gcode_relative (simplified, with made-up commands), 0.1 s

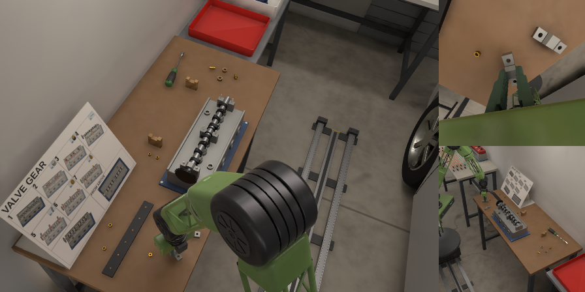R 594 140 38, 0 0 -100, 22 -98 0, 17. Base. Camera 194 300 1205, 50 -31 -81, -40 -91 11

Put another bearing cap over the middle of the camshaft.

G91 G1 X9.9 Y-7.0 Z12.7 A0.0 B0.0 C0.9 S7.8
